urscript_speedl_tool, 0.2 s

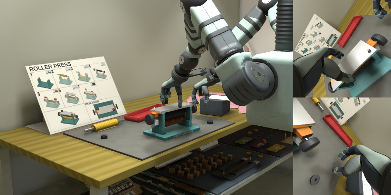R 225 403 1697, -1 100 0, -73 0 69, 35, tips 13 16 105, 20 63 105, 5 63 105, -8 34 55. L 93 366 1538, 0 100 -1, 67 -1 -75, 68, tips 12 1 104, 20 -79 105, 6 -80 105, -8 -34 55. Base. Camera 493, 0 22 98, 100 2 0

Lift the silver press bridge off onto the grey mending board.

speedl(in_tool([0.000, 0.000, 0.000, 0.00, 0.00, 0.00]), a=5) # right
rq_move(144) # right
set_thumb([0.000, 0.000, 0.000]) # right
set_index([0.000, 0.000, 0.000]) # right
set_middle([0.000, 0.000, 0.000]) # right
set_ring([0.000, 0.000, 0.000]) # right
speedl(in_tool([-0.002, -0.003, 0.041, 0.00, 0.00, 0.02]), a=5) # left
rq_move(46) # left
set_thumb([-0.003, -0.005, 0.000]) # left
set_index([0.000, 0.006, 0.000]) # left
set_middle([0.000, 0.009, 0.000]) # left
set_ring([0.000, 0.000, 0.000]) # left
set_base([0.000, 0.000, 0.00])
